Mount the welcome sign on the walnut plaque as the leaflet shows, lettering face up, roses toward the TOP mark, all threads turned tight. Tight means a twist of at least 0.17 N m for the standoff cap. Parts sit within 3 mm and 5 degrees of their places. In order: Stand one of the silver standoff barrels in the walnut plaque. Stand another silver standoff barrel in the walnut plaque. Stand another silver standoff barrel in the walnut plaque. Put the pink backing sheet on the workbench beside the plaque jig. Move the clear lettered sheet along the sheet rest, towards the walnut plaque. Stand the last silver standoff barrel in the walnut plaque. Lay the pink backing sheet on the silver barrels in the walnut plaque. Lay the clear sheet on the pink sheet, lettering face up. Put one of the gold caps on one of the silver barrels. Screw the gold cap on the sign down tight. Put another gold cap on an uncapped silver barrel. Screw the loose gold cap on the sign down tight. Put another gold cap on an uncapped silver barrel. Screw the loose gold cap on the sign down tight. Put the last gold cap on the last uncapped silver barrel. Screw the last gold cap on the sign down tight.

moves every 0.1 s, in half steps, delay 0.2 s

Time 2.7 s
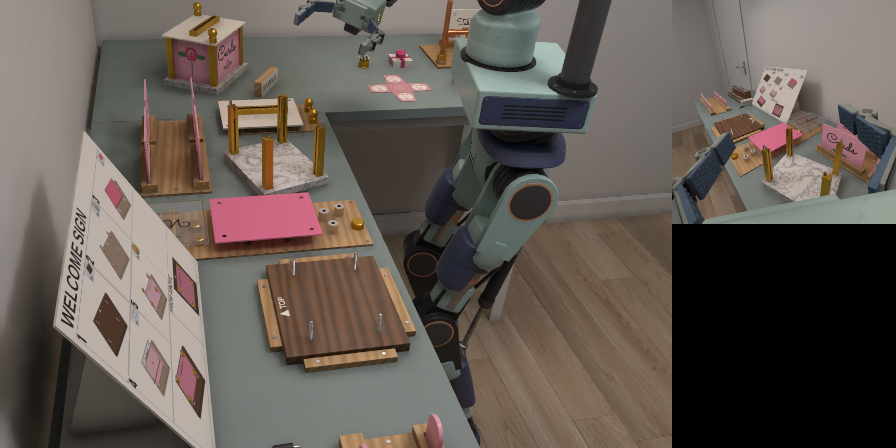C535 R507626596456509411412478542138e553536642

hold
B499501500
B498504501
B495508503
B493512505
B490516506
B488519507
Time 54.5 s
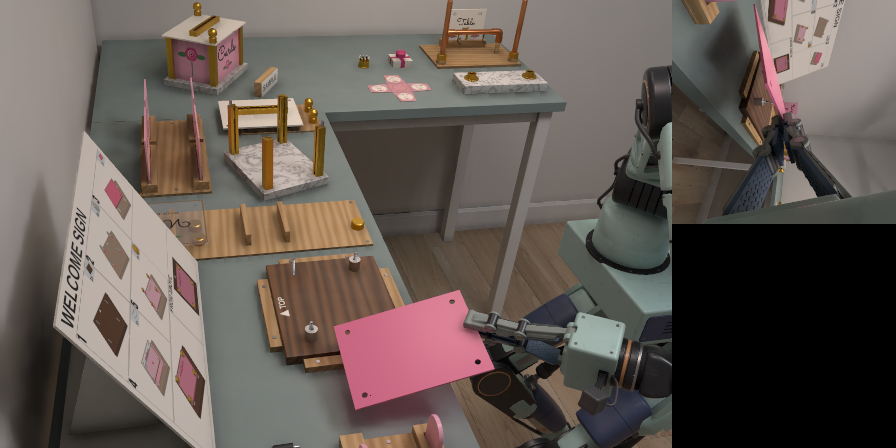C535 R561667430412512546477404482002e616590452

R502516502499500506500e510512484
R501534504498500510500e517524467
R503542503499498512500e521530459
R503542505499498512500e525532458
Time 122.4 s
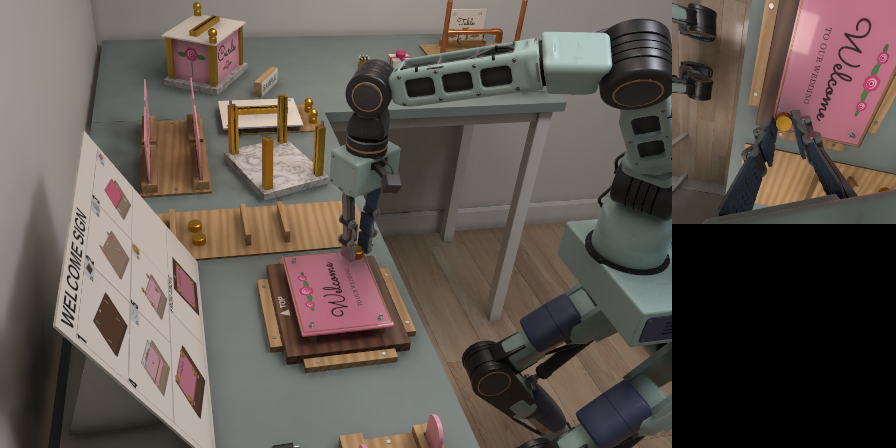C535 R521676486500600499417499444024e605585467

R504496501502622500500e496534460
R504496501502624500500
R504496501502614502500
R504496501502572502500
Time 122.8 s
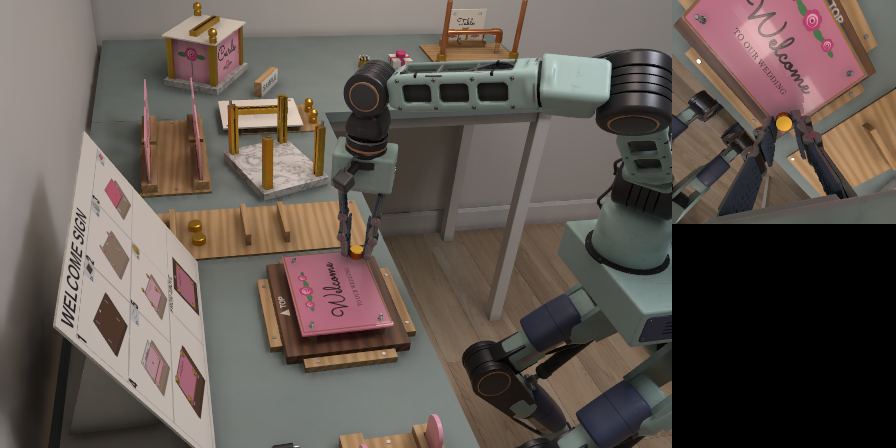C535 R521676486500600500405500530024e604592459

hold
hold
hold
R504496501500502498510
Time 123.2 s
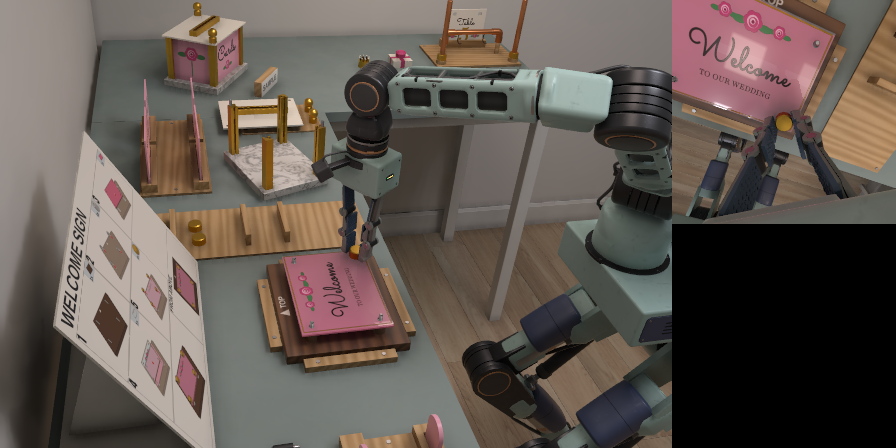C535 R522676486499600500426500567024e604596455

R504496501500502498508
R502496500
hold
R500500500500472500500e502498500
R500500500500424500500
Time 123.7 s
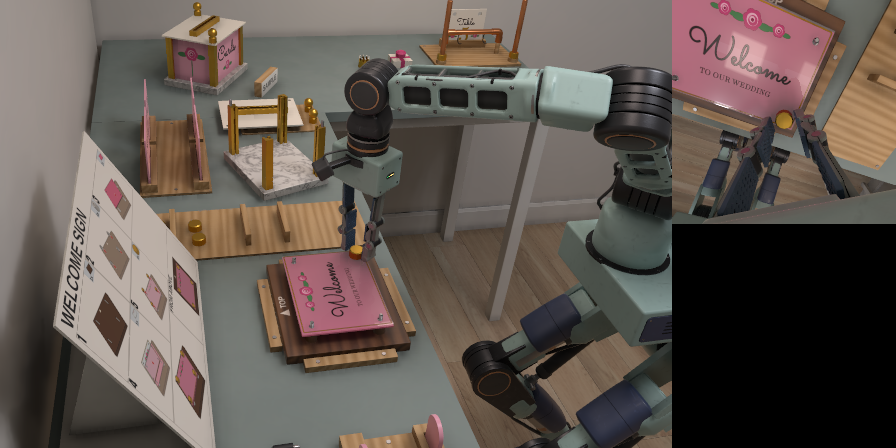C535 R522676486500600500426500567032e604596455

R500500500500392500500
R500500500500384500500
R500500500500380498500e503470533
R500498500500380498500
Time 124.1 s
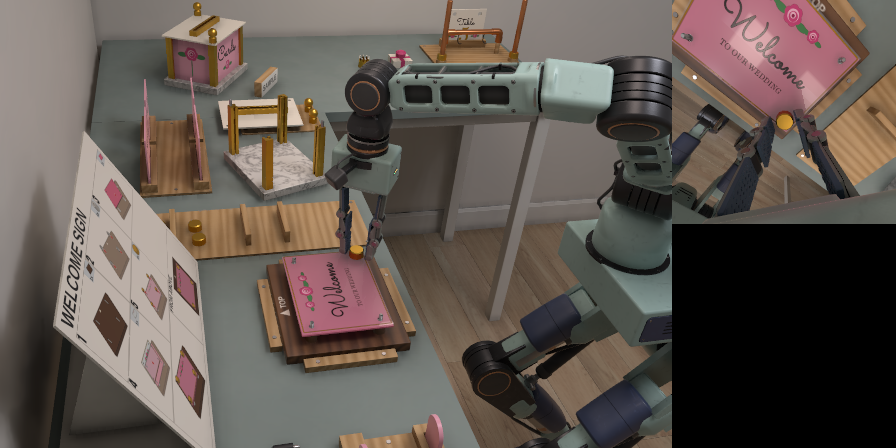C535 R522676486500600500403500526032e604592458

R498500500498380498500
R500500502498380498500e502478537
R498500502500380500500
R500500498500380500500
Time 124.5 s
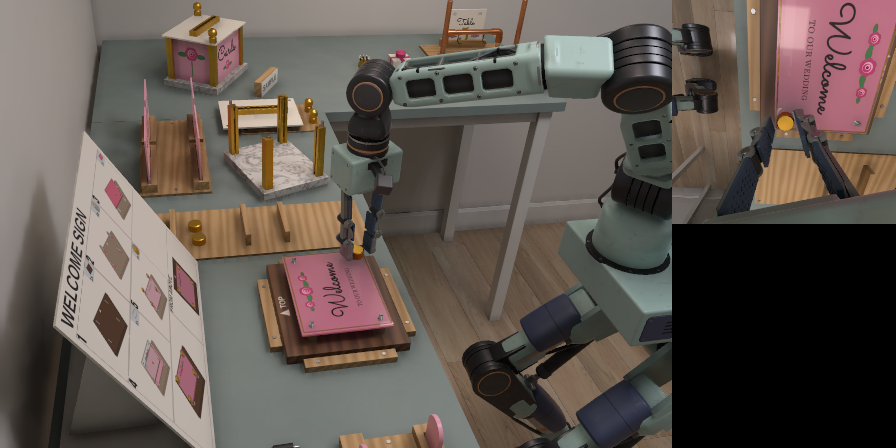C535 R522676486500600500413500450032e605586466

R500498500500378498500e501482533
R500500500500380498500
R500500500498380498500
R502500502498382498500e498488530
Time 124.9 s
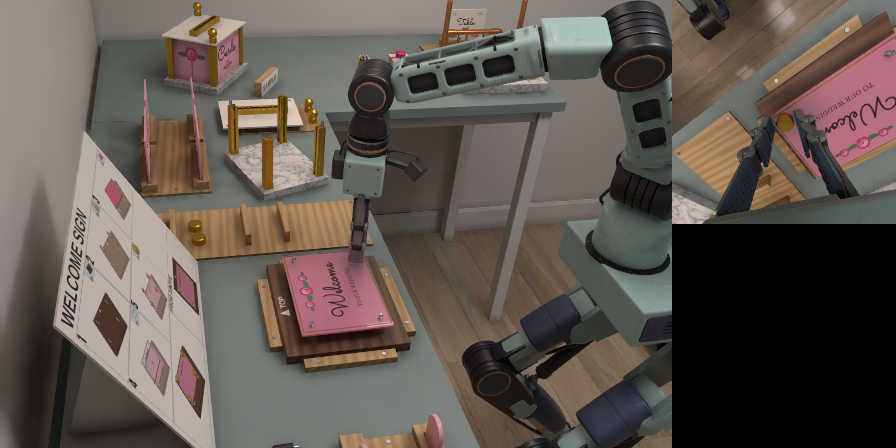C535 R522676486500600500497500400032e606582474

R500500500498380500500
R500502498500380500500
R500500502500380500500
R500500500500380498500e497494522
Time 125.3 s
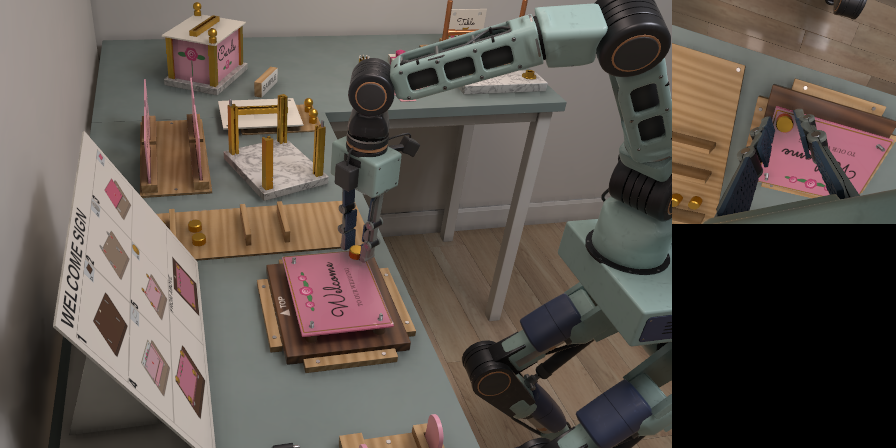C535 R522676486500600500576500435032e605579481

R500500500500380498500
R500500498500380498500
R500500502498380500500
R498500500498380500500
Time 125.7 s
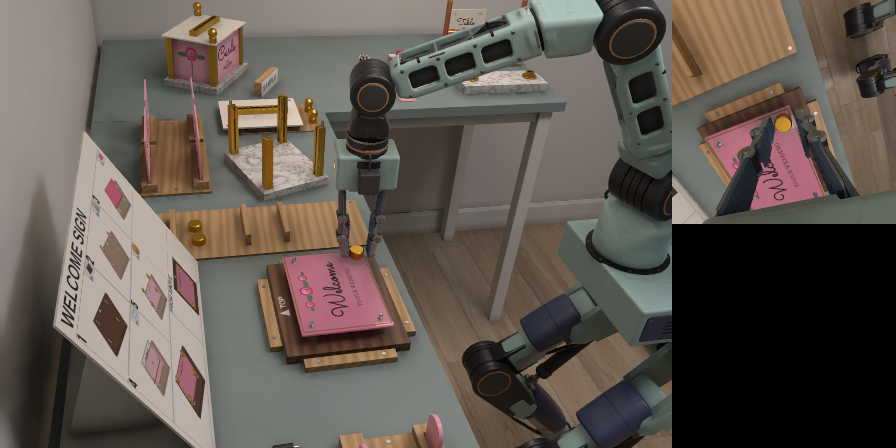C535 R522676486500600500598500520032e605577487

R500500500500382500500e499498516
R500500500500380498500
R502500500500406498481
R500500500500454500500
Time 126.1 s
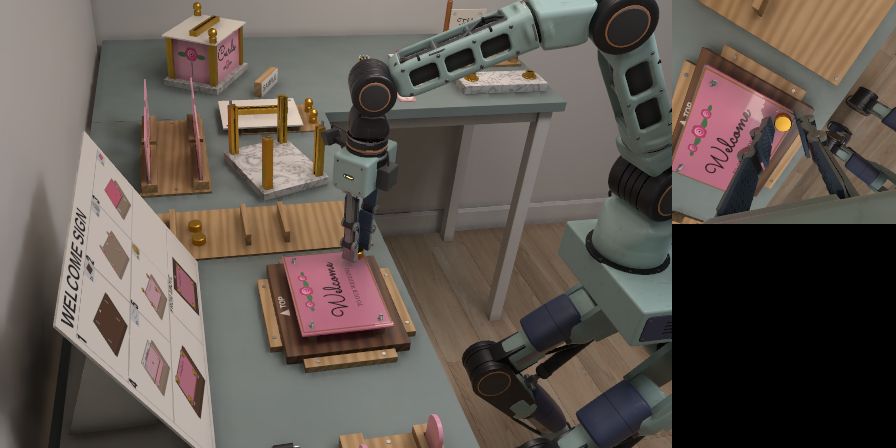C535 R522676486500600500556500583032e604576492

hold
hold
hold
hold
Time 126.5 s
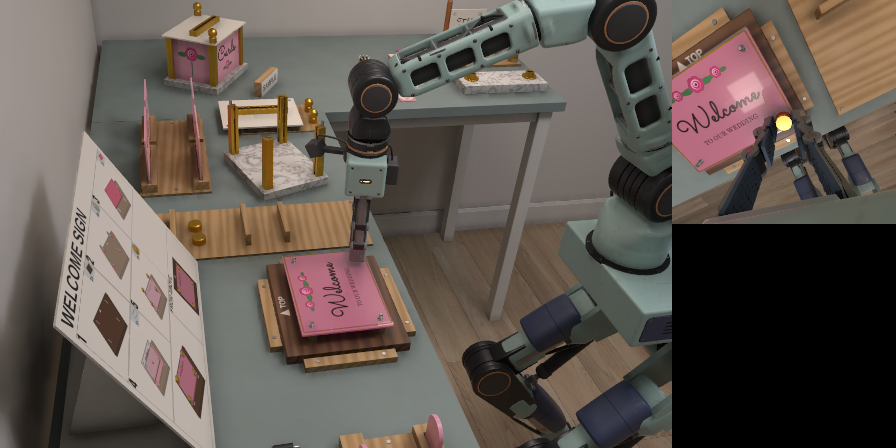C535 R522676486500600500504500600024e604576494

R502500502500528500500
R502500502500576500500
R502500502500610500500
R502500502500620500500e502504474
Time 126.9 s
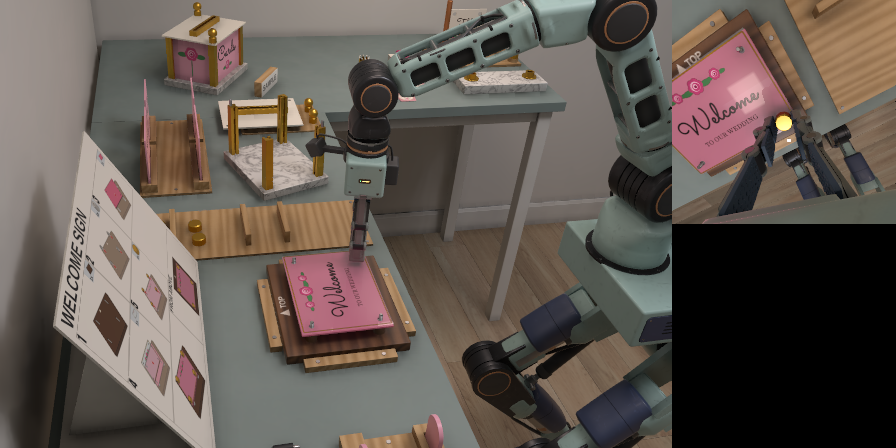C535 R522676486500600500512500599024e604576494

R502500502500622500500
R502500502502622500500
R501500504502622500500
R501498504502624500500e504506470
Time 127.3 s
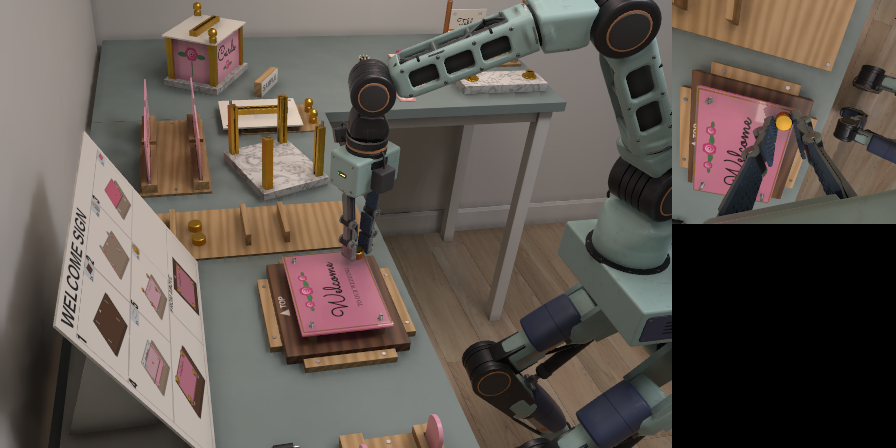C535 R522676485500600499582500557024e604577489

R501498504502624500500
R503498505502624500500
R503498503502624500500
R503498503502624500500e505512466
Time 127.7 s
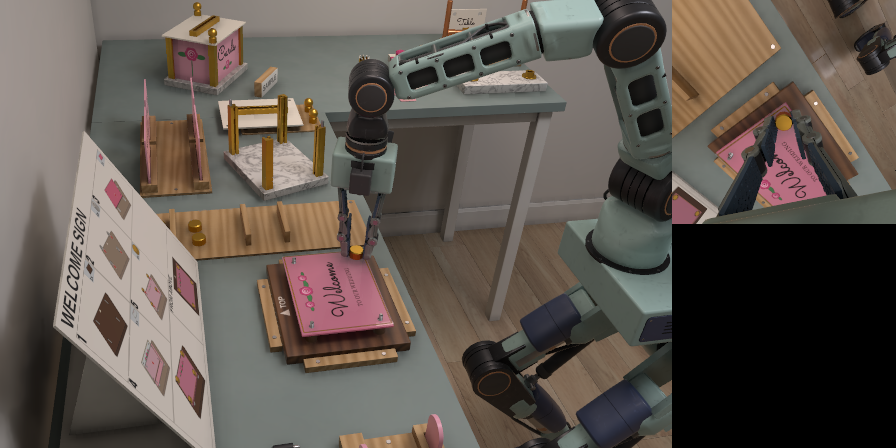C535 R522676485500600500596500472024e605578484

R503498503502624500500
R503498503502622500500
R503498503502622500500e502516462
R503498503502622500500
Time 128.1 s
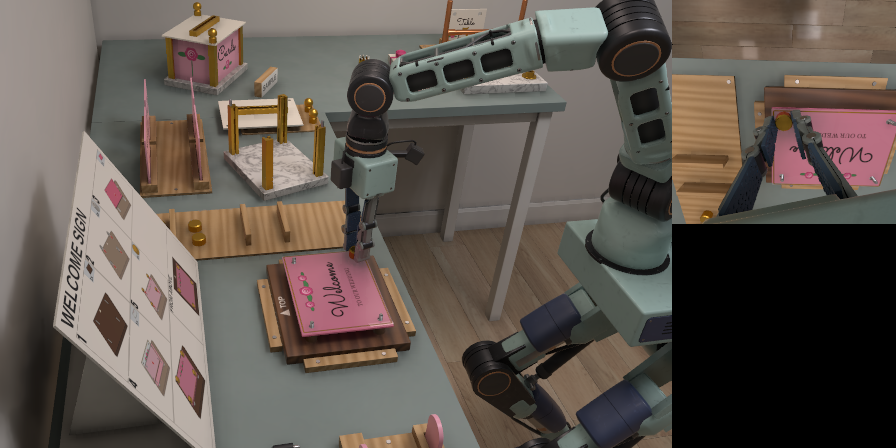C535 R521676486500600500537500407024e605580478

R503498503502622502500
R503496503502622502500e503522460
R503496503500622500500
R503496503500624500500
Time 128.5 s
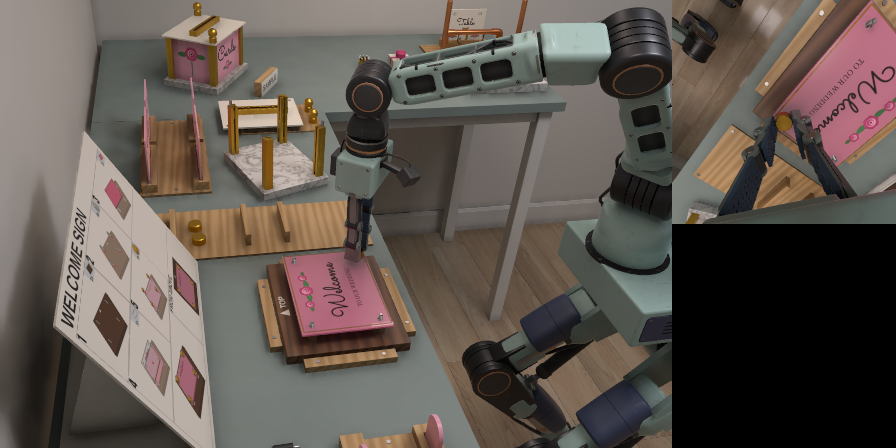C535 R521676486500600500450500413023e605584470

R504496501502624500500e497530458
R504496501502624500500
R504496501502624500500
R504496501502622502500e496536462
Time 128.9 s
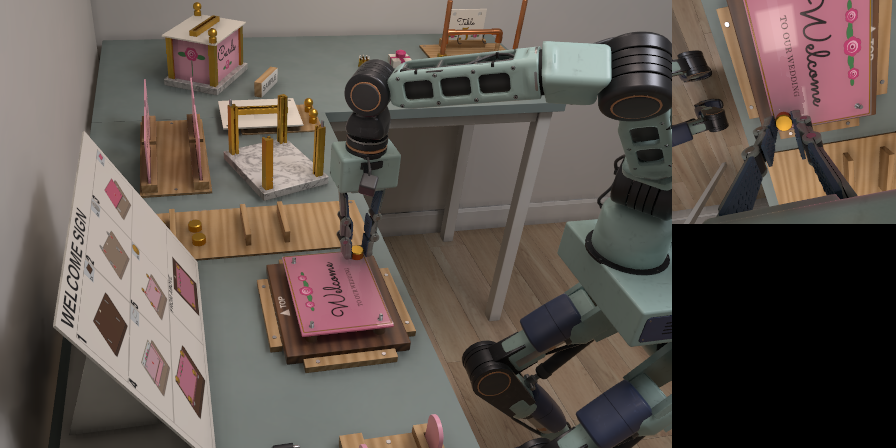C535 R521676486500600499404500473023e605589462

R504496501502594502500
R504496501502548500500
hold
hold
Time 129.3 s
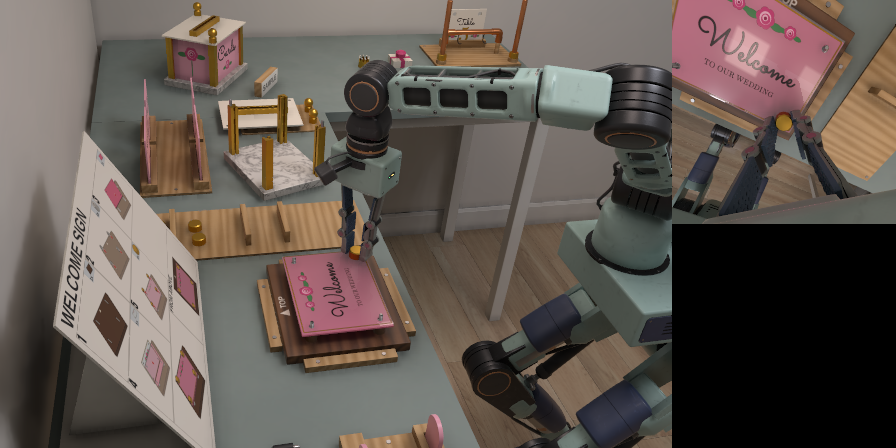C535 R522676486499600500422500562023e604596455

R502496500500502500510
R502496500500502500508
hold
R500498500
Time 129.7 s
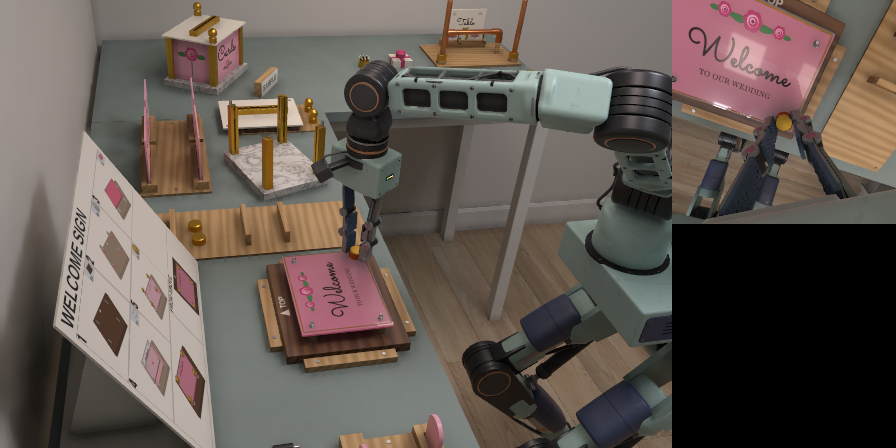C535 R522676486500600500426500567023e604596454

R500500500500492500500
R500500500500450498500
R500500502500406498500e503476523
R500498500498386498500
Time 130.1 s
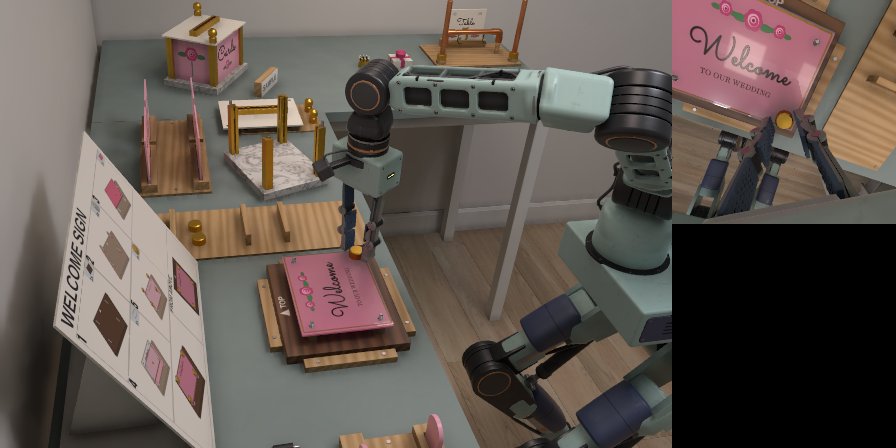C535 R522676486500600500424500565032e604596455

R500500500498382500500
R500500500500380500500e507468536
R500500500500380498500
R500500500500380498500
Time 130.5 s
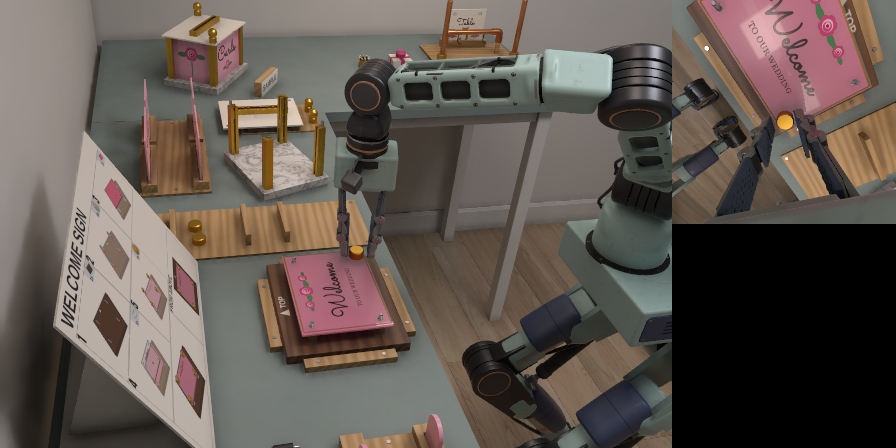C535 R522676486500600500400500494032e605590461

R500500502498382500500e503478533
R500500498498382500500
R498500498500380498500
R500500500500382498500
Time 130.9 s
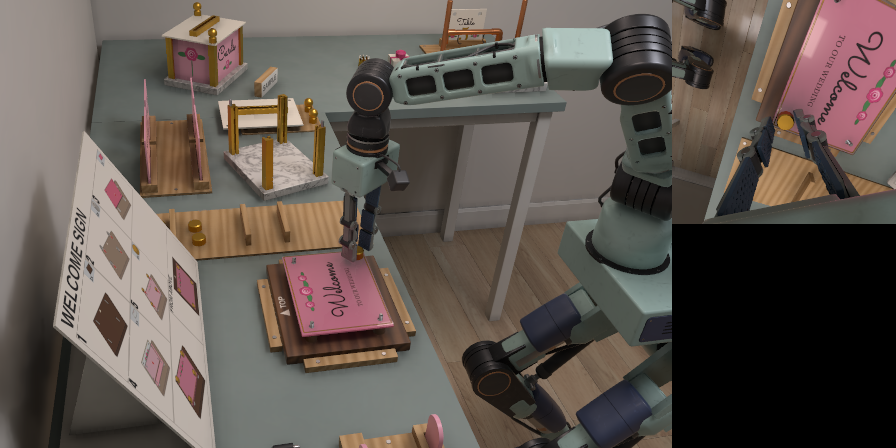C535 R522676486500600500442500418032e605584469

R500500500500382500500
R500500500500380500500e500486529
R500500500500380498500
R500500500500382498500
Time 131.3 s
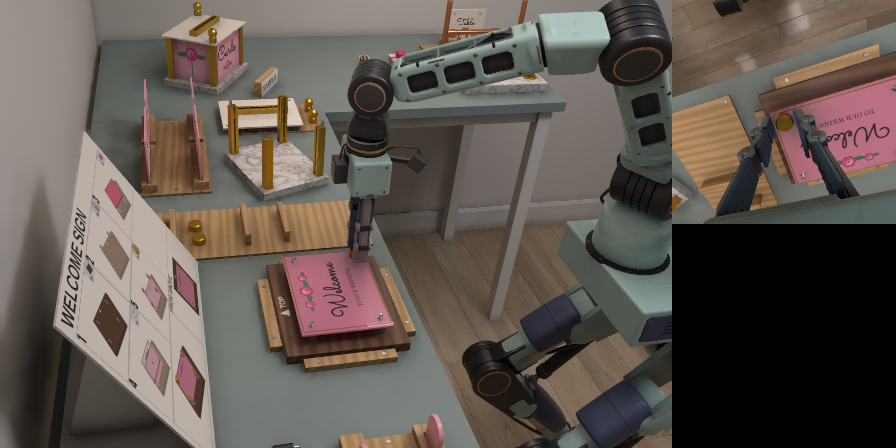C535 R522676486500600500516500401032e605580477

R500500502498380498500
R500500500498380498500e497494524
R500500500500382500500
R500500498500382500500
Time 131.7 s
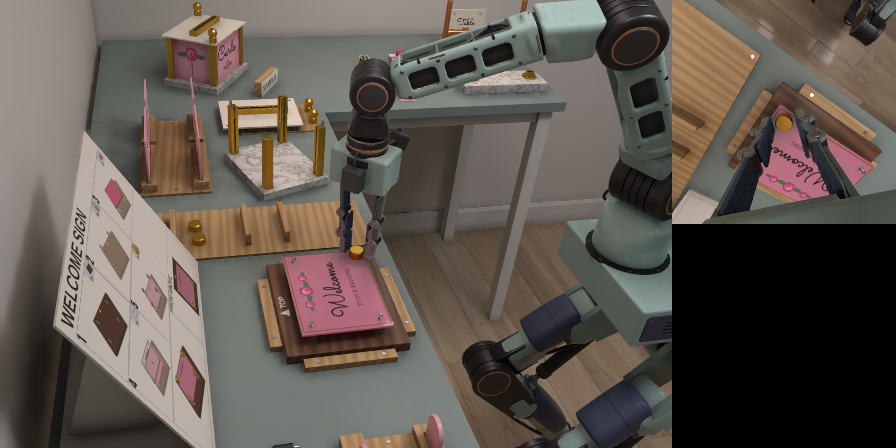C535 R522676486500600500592500461032e605578484

R500500500500390498481
R500500500500430498500
R500500500500474500500
hold
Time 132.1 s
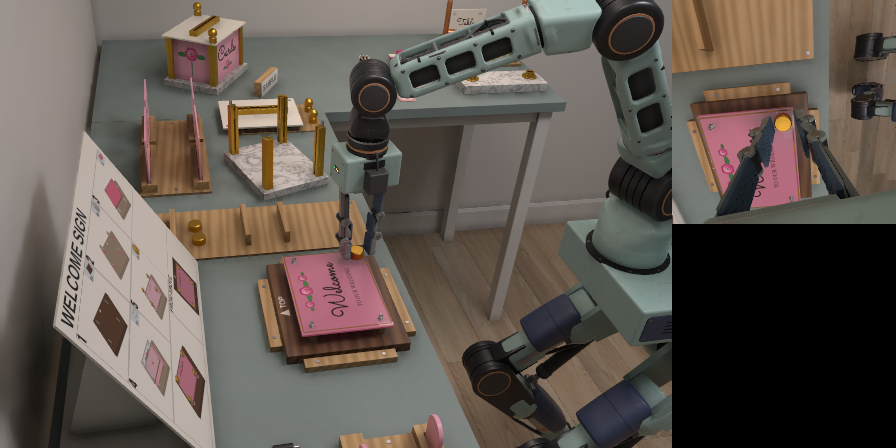C535 R522676486500600500589500545029e604577489

R502500502498510500500
R503500503500552500500e503502486
R504500501500596500500
R504500501502616500500
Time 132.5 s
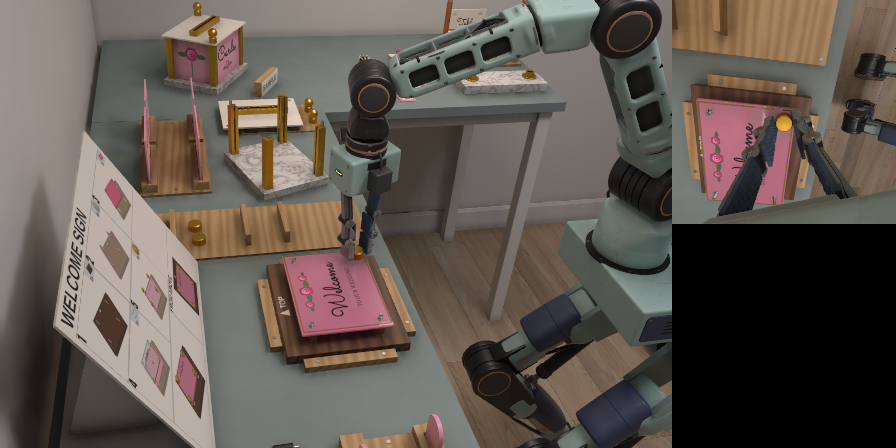C535 R522676486500600500584500555024e604577489

R502500500500622500500e504508470
R502498500500622500500
R502498500502620500500
R502498502502620500500
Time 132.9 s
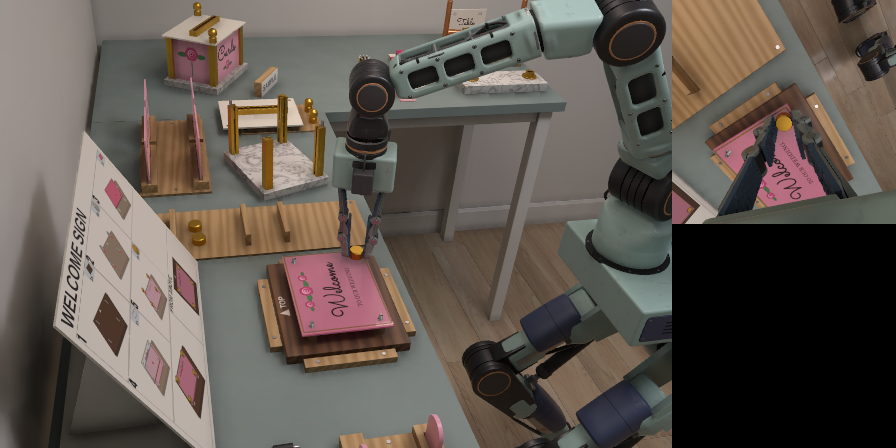C535 R522676486500600500599500489023e605578484

R502498502502618502500e503510466
R502498502502618502500
R502498502502620500500
R502498502502620500500e502518464
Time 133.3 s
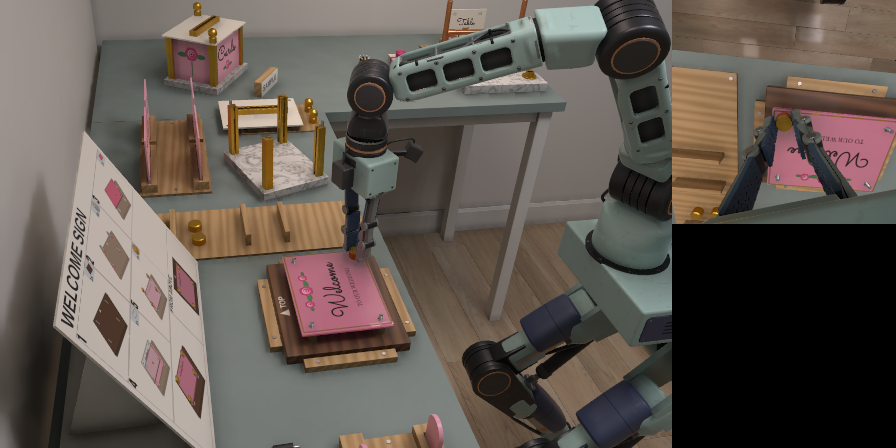C535 R522676486500600499544499410023e605580478

R502498502502618502500
R502498502502620502500
R502498502502620500500e499524459
R502496502500620500500
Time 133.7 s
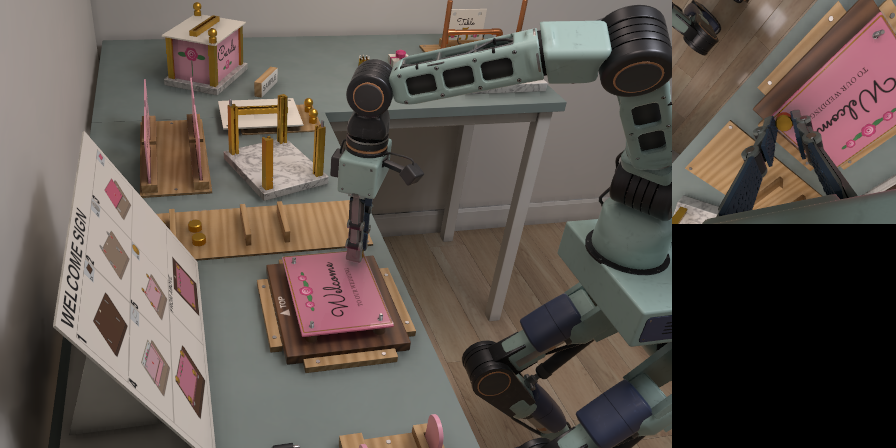C535 R522676486500600500469500405023e605583471

R502496502502618500500e497530458
R503496503502620500500
R503496503502620500500
R503496503502620500500e496536462
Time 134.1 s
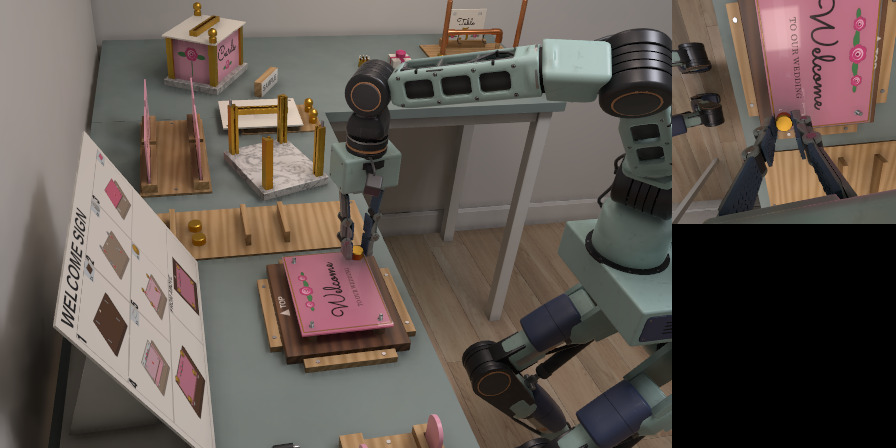C535 R522676485500600499403500476023e605588463

R503496503502612500500
R502498500500572500500
hold
R500498500500504500500
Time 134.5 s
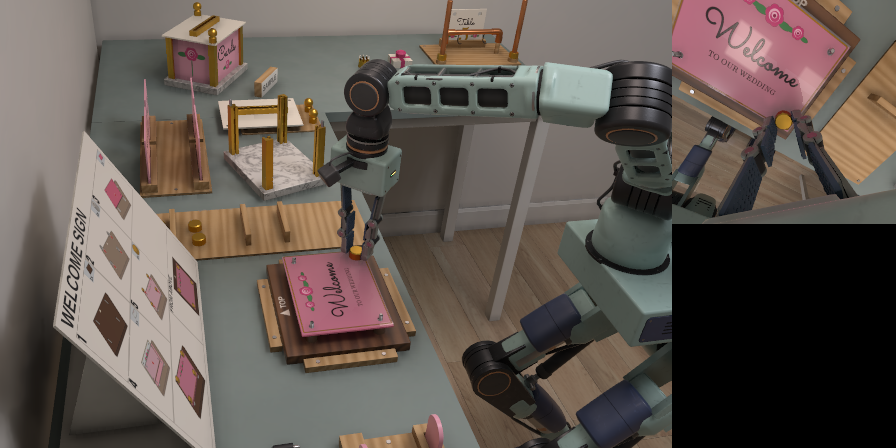C535 R522676486500600500414500550025e604595455

hold
R502498500500506500500
R502498498500530502500
R500498498500550502500
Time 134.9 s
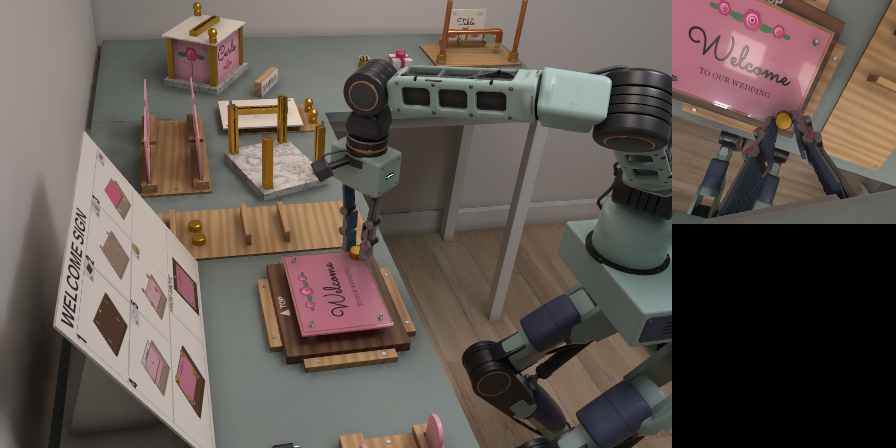C535 R522676486500600500426500567024e603596455

R500498500500538500500
R500498500500516498500
hold
hold
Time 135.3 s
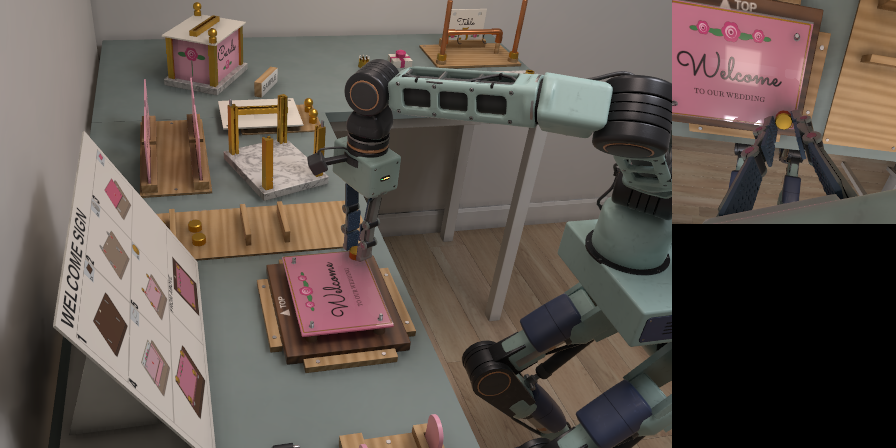C535 R522676486500600500444500583024e603598453

hold
hold
R502498500
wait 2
R502498500500502500514
Re501504494
hold
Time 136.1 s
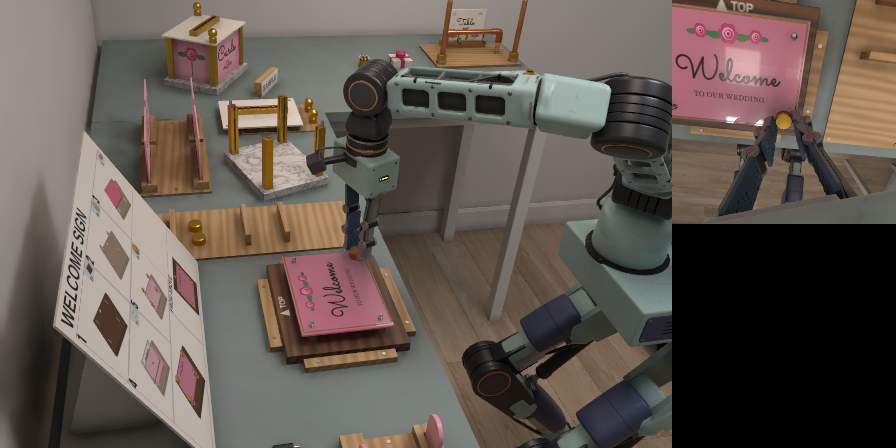C535 R522676486500600500445500584024e603598453

hold
hold
hold
R500490500502488502500
R498474500502468502500
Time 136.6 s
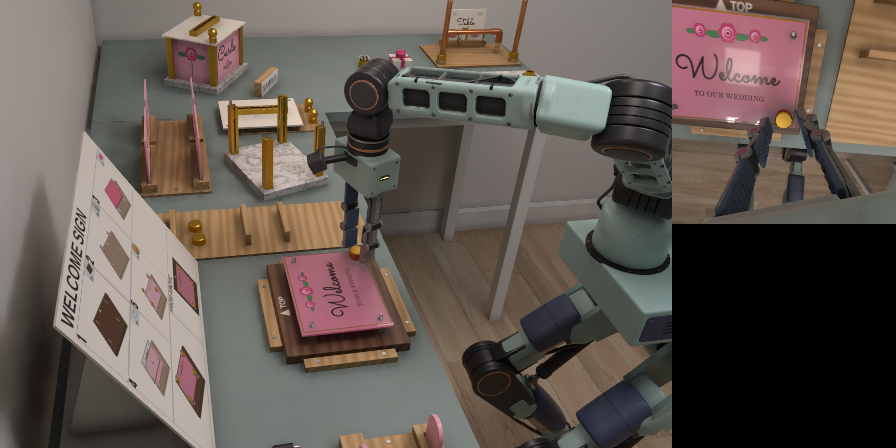C535 R522676486500600500446500584038e603599452

R493464503505444503500
R482468508509422504500
R469478512511406504500e500482520
R455490517516394503500
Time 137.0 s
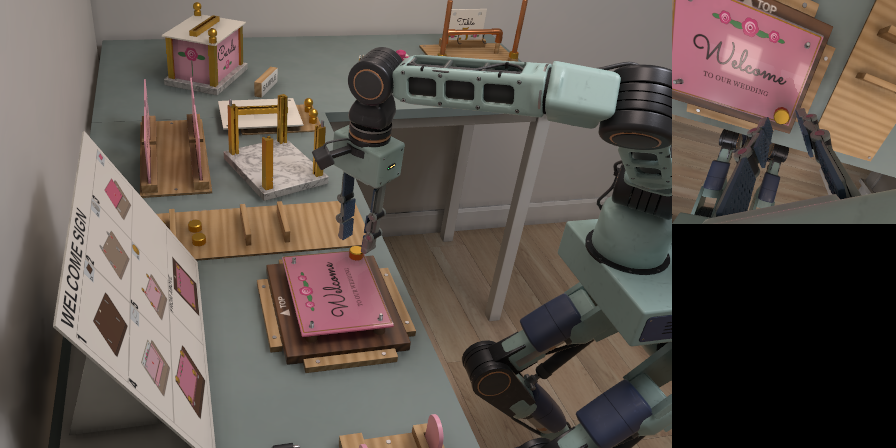C535 R521671486498600502428497569038e605595454

R449498520520390502500
R446500521520386502500
R446500521518386502500e487486532
R446500521520386502500
